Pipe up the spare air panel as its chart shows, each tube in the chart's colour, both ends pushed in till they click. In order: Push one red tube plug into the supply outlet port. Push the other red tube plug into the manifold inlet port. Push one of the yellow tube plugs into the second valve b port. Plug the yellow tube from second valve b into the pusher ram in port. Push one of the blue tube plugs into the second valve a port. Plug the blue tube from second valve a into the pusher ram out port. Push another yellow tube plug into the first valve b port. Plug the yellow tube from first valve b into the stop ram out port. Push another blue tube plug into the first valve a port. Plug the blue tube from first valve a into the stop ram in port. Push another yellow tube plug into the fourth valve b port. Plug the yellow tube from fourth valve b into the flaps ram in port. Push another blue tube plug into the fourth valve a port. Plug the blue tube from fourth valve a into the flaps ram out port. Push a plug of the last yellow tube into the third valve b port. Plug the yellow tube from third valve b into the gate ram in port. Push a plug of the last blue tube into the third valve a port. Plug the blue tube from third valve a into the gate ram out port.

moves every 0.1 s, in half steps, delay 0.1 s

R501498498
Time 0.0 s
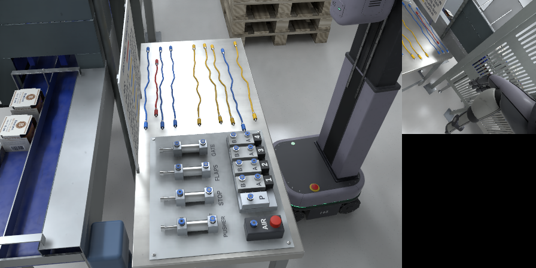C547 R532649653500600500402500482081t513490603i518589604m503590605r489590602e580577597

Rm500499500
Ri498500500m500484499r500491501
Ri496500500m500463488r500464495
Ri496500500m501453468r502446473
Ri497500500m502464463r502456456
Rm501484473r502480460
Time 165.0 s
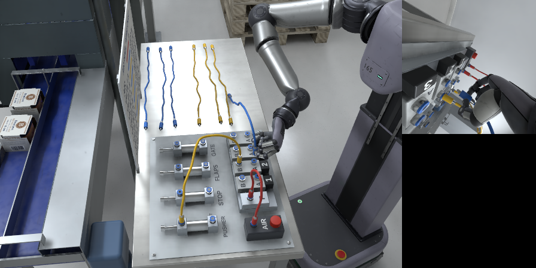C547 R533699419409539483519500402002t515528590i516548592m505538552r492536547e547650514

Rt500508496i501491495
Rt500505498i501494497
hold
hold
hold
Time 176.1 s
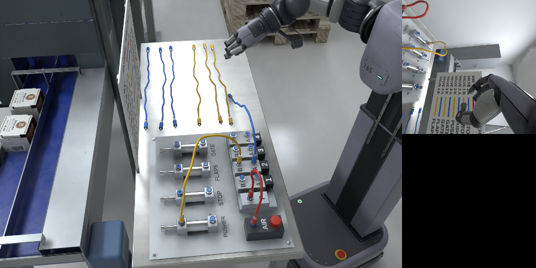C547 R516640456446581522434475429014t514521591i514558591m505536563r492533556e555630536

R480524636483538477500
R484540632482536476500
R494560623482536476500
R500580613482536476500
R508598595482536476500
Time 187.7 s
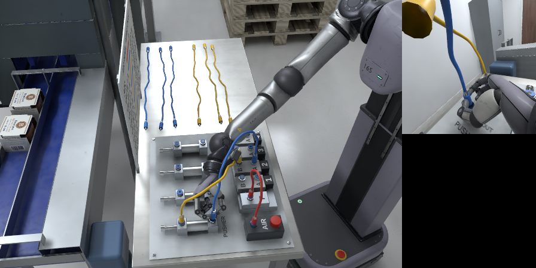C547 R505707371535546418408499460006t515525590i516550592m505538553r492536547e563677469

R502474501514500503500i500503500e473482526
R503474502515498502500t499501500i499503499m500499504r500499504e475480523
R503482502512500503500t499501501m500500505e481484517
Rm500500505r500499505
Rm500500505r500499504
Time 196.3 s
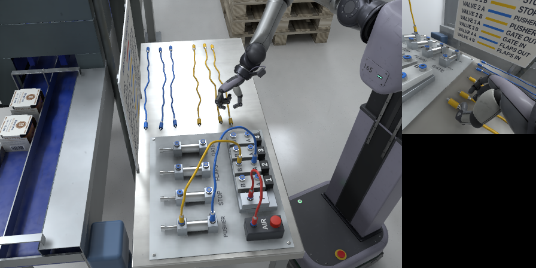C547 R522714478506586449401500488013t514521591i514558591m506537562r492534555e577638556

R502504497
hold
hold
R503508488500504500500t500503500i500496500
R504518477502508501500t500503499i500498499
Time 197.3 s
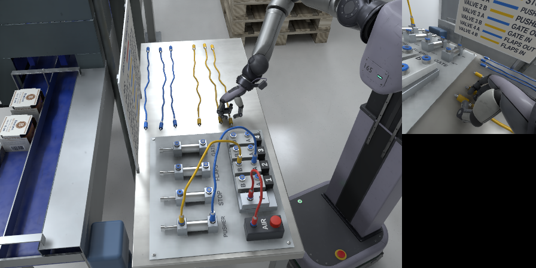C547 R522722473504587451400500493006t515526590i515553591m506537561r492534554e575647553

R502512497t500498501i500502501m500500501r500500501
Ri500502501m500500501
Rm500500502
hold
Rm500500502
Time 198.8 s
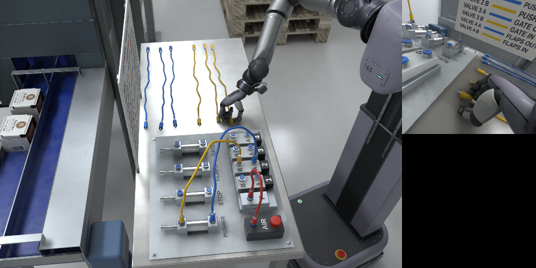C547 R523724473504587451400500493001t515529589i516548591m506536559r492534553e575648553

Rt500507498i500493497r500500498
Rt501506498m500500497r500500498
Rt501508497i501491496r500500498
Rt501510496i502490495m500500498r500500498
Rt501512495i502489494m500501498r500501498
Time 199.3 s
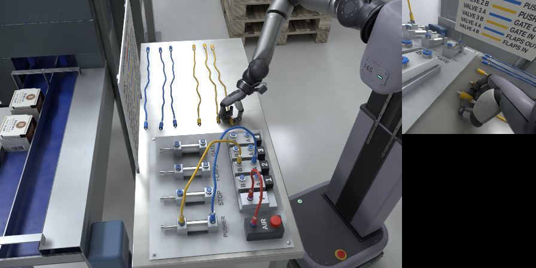C547 R523724473504587451400500493001t515528590i516548592m506536554r492534550e575648553

Rt501513493i501487492r500501498
Rt502514493m500501499
Ri503486492r500501499
hold
Rr500501499
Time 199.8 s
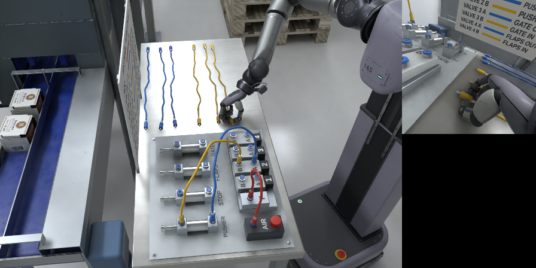C547 R523724473504587451400500493001t515529590i516548591m506537553r492535547e575648553

hold
R501498498
R499484497501500503500
R498466496503500506500
R495452493513502517500t501510495i502490494
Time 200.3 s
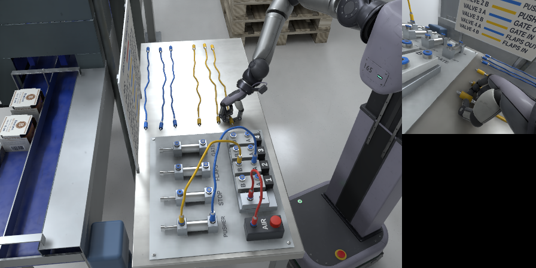C547 R522722473503587451400499493001t515529590i515548592m506538553r492536547e575647553

R492448486522502526500t500506497i501494496
R488452481528502535500
R482456478531500539500
R479458476533498540500
R475462474533498540500
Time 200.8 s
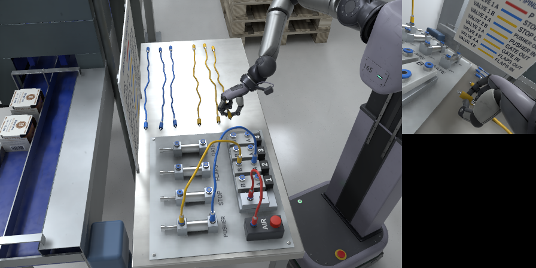C547 R519713470482593467403479492002t514528590i515548591m506538553r492536547e573648552

R476464470533496540500
R478466466534494538500e484546472
R481466464535492539500
R488468461536490537500
R494468458535488536500
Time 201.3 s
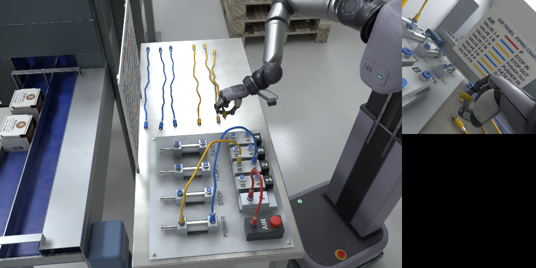C547 R514706465458590488412457480002t514528590i515548591m506538553r492536547e570656546

R501468454536486534500
R506470453536484534500
R509472452536484534500
R513476452535482532500
R518476453536480530500e487528470
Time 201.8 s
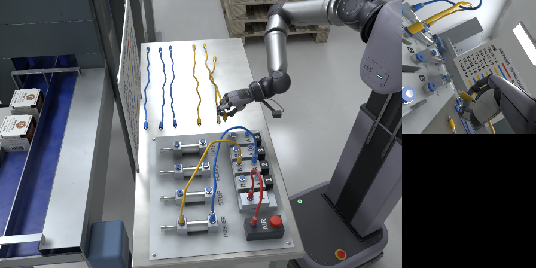C547 R514700456438579503427445459002t514528590i515548591m506538553r492536547e566663539

R521478452537478528500
R522478453538476526500
R525482452539474525500
R527484453537472524500
R529488454536472521500
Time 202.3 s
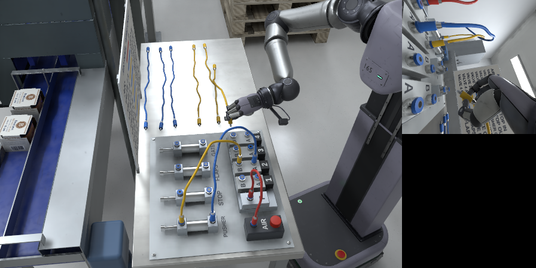C547 R518696447424564510447447434002t514528590i515548591m506538553r492536547e563667534

R533490454537470519500
R535492455537468516500e493504484
R538496457539468513500
R539500460537466512500
R541502461538466510500
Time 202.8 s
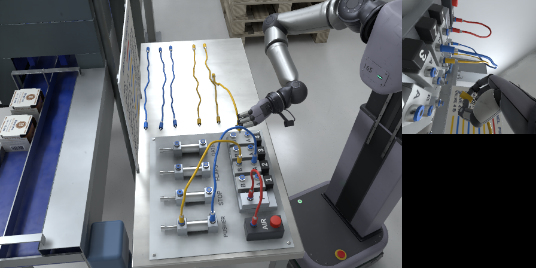C547 R524694439415553507469462413002t514528590i515548591m506538553r492536547e561667530

R545508461540470507500
R550510457543478502500
R554512450546486496500
R554514441547494495500e456504403
R556514422540498495500e447496371
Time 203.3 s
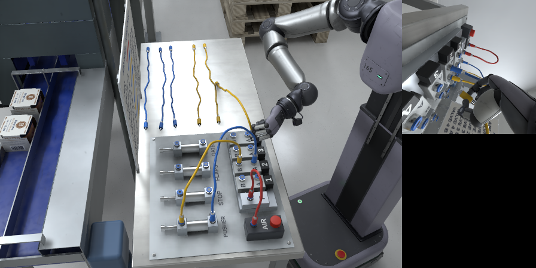C547 R534696430413549509483489402002t515528590i515548591m506538553r492536547e557668521

R555514400529498498500t500508496i501492496e448484346
R542512386t501510496i502491496e455472341
R521508383507500500500t501511495i502490495e465456348
R490504402t501513494i502488494e471440382
R458502428t501514493i502487492e476434422
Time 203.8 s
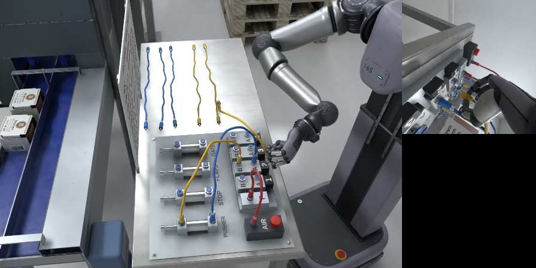C547 R541699410414548515483502401002t514528590i516548592m506538553r492536547e548662491

R432502458i502486492e481444468
R414502481e485456498
R417506496e491476516
R430512501e495488518
R455510502e498498515
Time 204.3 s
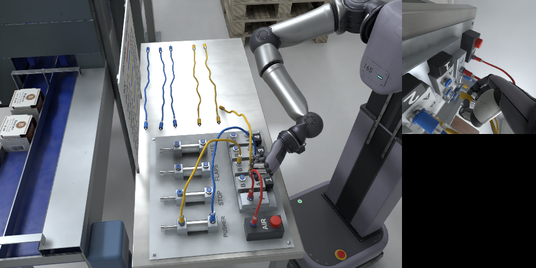C547 R526700405414548516483502401001t514529590i515548592m506538553r492536547e545654489

Rt502510495i502490494
R493502500t501506497i501494496
hold
hold
hold
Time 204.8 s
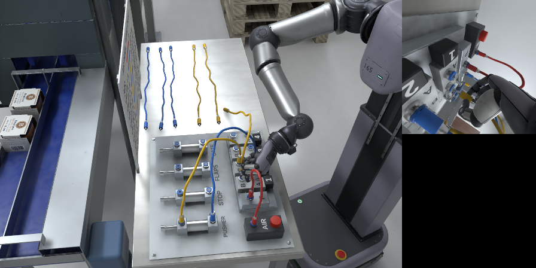C547 R523701405414549515483502401002t514528590i515548592m506538553r492536547e545654490

hold
hold
hold
hold
hold
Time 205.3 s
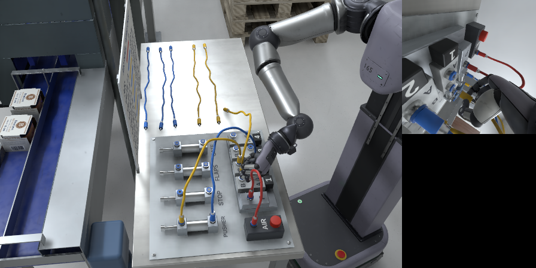C547 R523701405414549515483502401002t514528590i515548592m506538553r492536547e545654490

hold
hold
hold
hold
hold
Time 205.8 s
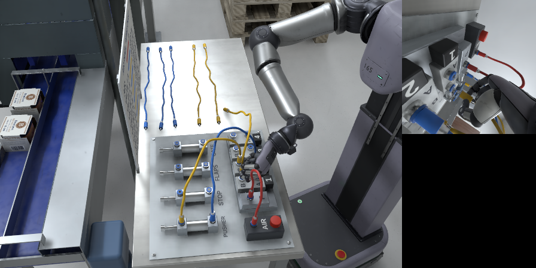C547 R523701405414549515483502401002t514528590i515548591m506538553r492536547e545654490

hold
R505502499498500511500
R507504500496500519500
R507508500
R504508500498500511500
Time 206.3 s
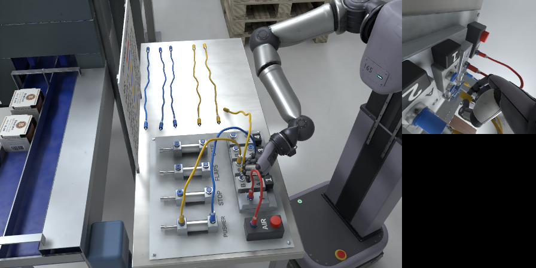C547 R523701405411543515483499401002t514528590i515548591m506538553r492536547e546655489

R503510499
R503510499
R502510501
R502512501
R501514503
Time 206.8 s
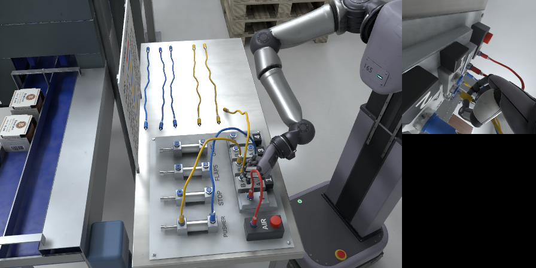C547 R523704405410541514484499401002t514528590i515548591m506538553r492536547e546656488

R501514503
R501512503t501507497i502493497
Rt501509496i502491496
Rt502510496i502490495
Rt502511495i501488494
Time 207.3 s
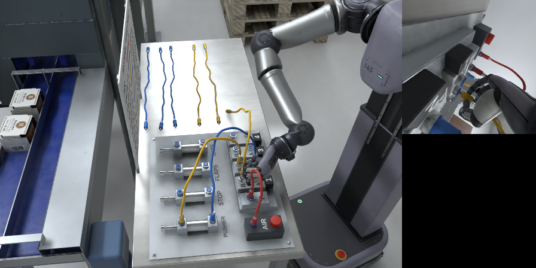C547 R523705405410541514484498401002t513529589i517549592m506538553r492536547e546657488

Rt502512494i501487493
Rt503513494i501486492
hold
hold
Rt503513493
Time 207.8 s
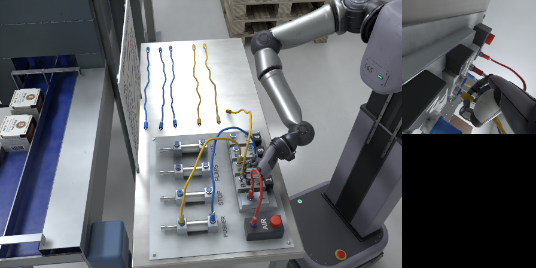C547 R523705405410541514484498401001t513529589i515548591m506538553r492536547e546657488

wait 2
R500502500500500500500t502509496i502490495
R501498498t500502499i500497499
Rt500499500i500501500
R501498498t500498500i500502500
R503492499t500497501i500503500
R503484499t500497501i500503500
R503478502
R503476502t500499499i499502499e498494508
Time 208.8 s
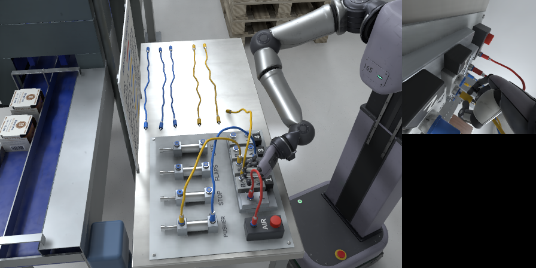C547 R524704405410541514484498401007t513525590i515552592m506538553r492536547e546656488

R503482502t501500500m500499504r500499504
Rm500500505r500498505
Ri500501500m500500506r500498506
Rt501500500m500500505r500499505
Rm500500504
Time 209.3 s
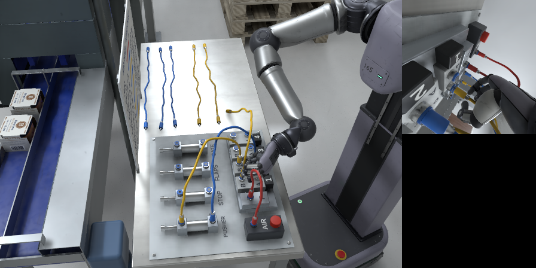C547 R524701405410541514484498401009t514524590i515554591m506537558r492534552e546656489

Rm500500503r500500502
hold
Rr500500501
R501500498
hold
hold
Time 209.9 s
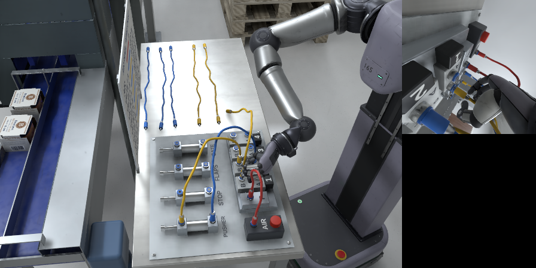C547 R524701405410541514484498401009t514524590i515555591m506537562r492534555e546656489

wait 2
Rt500505500i500496500
R501500498
Ri500496500
Ri500496500
Rt500496500i500496500
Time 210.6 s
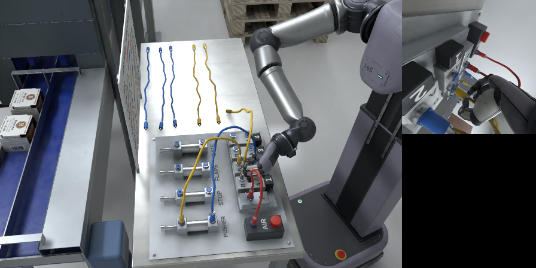C547 R524701405410541514484498401002t514528591i515550591m506537562r492534555e546656489

Ri500496500
Ri500495500
hold
Rt500502499i500499499
R501500498t501506498i501497497m500500498r500500498
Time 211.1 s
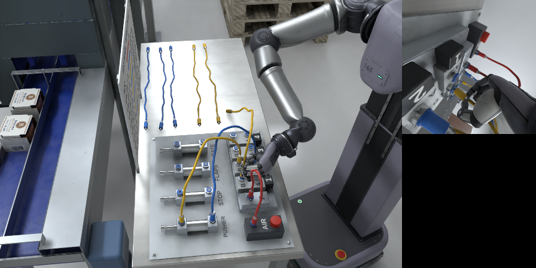C547 R524701405410541514484498401004t514525590i516545592m506537562r492534555e546656489

R501502498t501507498i501496497m500500497
R503506499t500503499i500498499r500500497
R502510501t500503499i500497499m500500497
R503514502t501504499i501496499r500500498
R501518503t501506499i501495498m500500497r500500498
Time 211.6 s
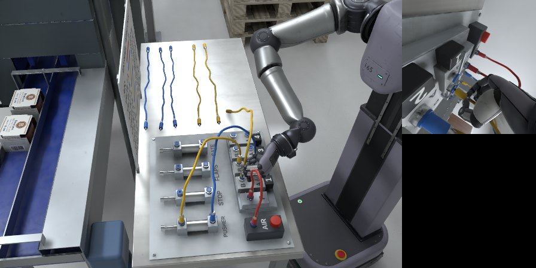C547 R524702405410541514484498401001t514528590i516546591m506537558r492534552e546656489

R501522503t501507498i501493497r500500498
R500524504t502508497m500500497r500500498
R499520502t503509496i502491495r500500498
Ri502490495m500500498r500500498
Rm500501498r500501498
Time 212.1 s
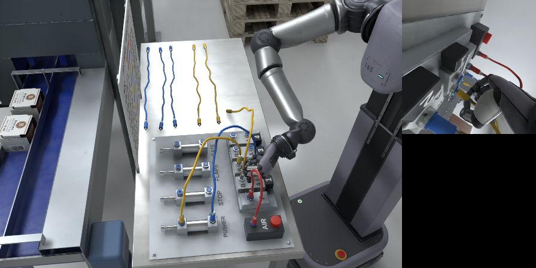C547 R524703405410541514484497401001t511528589i517547592m506537554r492534549e546657489

hold
hold
hold
R500508500t505507498i501491495m500500501r500501500
R502502501500500500500t504503499i500497497m500499504r500500503
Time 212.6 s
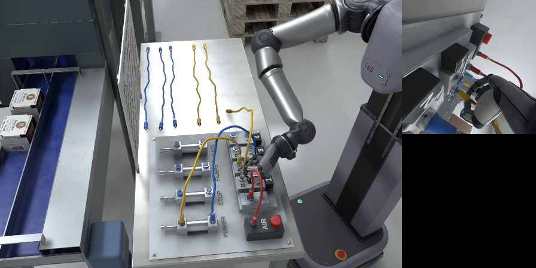C547 R524703405410541514484497401002t511528589i517547592m506538553r492535548e546657489

R502500501t504498501i499504499m500500505r500499505
Rt504496501i498507499m500498507
R500498500t504496502i499508500m500499506r500499505
R501490498502500501500i498506500
R501486498i498502500
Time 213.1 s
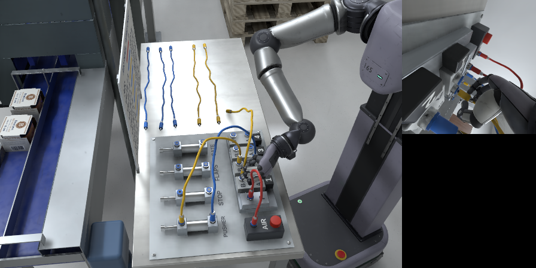C547 R524703405410541514484497401009t515524591i515555592m506536561r492534554e546656489

R501484498503500499500i499499500
Rt499500500
hold
hold
hold
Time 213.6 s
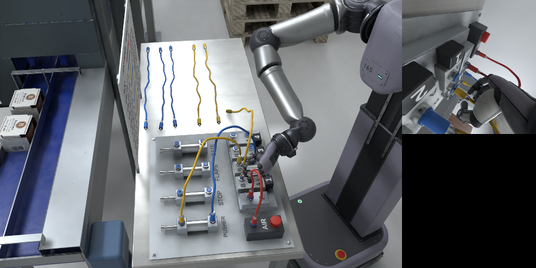C547 R524701405410541514484499401009t514524591i515555592m506536562r492534555e546655489

R503498499t500505499i500495500
R504496500498500499500
Rt500504500i500495500
Ri500495500
Rt500501500i500495500
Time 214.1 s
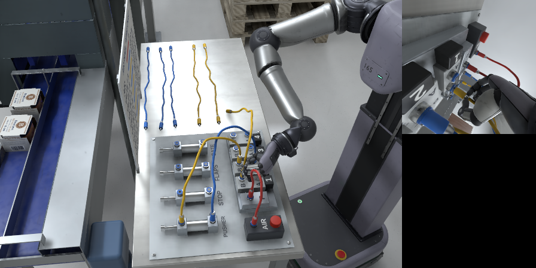C547 R524701405410542514484498401002t514528591i515549592m506536562r492534555e545655489

Rt500497500i501495500
Rt500500499i500498499
Rt501505498i501495497m500500499r500500499
R499500497i501495497m500500497r500500497
R499500495i501496498
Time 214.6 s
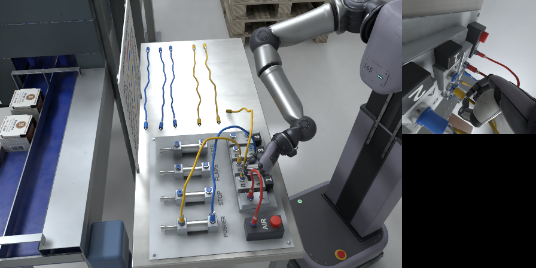C547 R524701405410542514484498401000t515528590i516546592m506536561r492534554e545655489

R499502495i501496498m500500497
R498506496m500500497r500500498e503510499
R499512497i501495497r500500498
R500516500t501506498i501494497m500500497r500500498
R502520501r500500498
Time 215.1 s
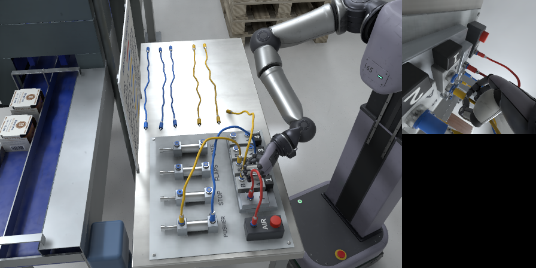C547 R524701405410541514484497401000t514529590i516546592m506536556r492534551e546656489

R502522501t502507497i501493496m500500497r500500498
R502524501t502508497i501491495r500501498
R499524502t503509497m500501498
R499518502r500501499
Rr500501499
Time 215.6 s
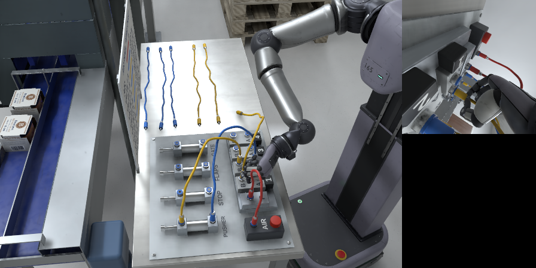C547 R524703405410541514484497401000t512530590i516546592m506537553r492535548e546657488

R502516501
R502516501503500499500
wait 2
R502508501
R502498501
R502494501
R502492501
R502492501
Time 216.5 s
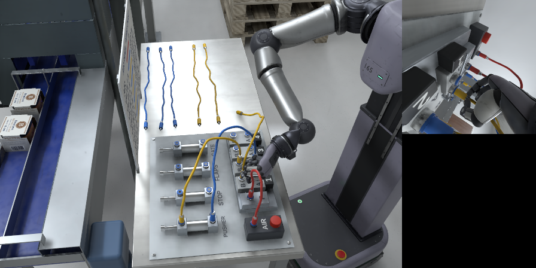C547 R524702405410542514484498401000t512530590i516546592m506537553r492535547e546656488

hold
hold
hold
hold
hold
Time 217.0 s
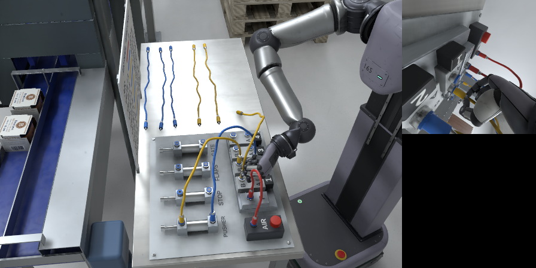C547 R524702405410542514484498401000t514530590i516546592m506537553r492535547e546656488

R503494499
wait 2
R503496499t501507496i501492495
R503498499t501501499i500500498m500499504r500499503
Rt500494500i499509499m499501506r500499504
R503500499t500492501i499512499m499499507r500499505
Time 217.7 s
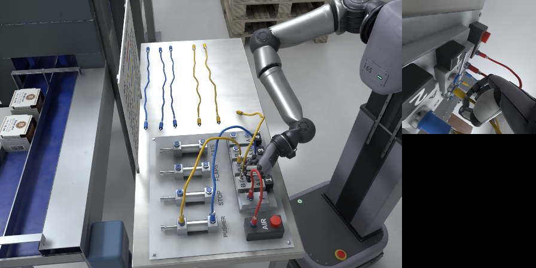C547 R523702405410541514484498401001t515528590i515548591m506537556r492535550e546655488

R504502500t499491501i498511500m500500503r500499505
R508502498t499495500m500500502r500499504
R525496496i500502501m500500503r500500503e503508495
R549488491e505512487
R576478484496506495500i500499500
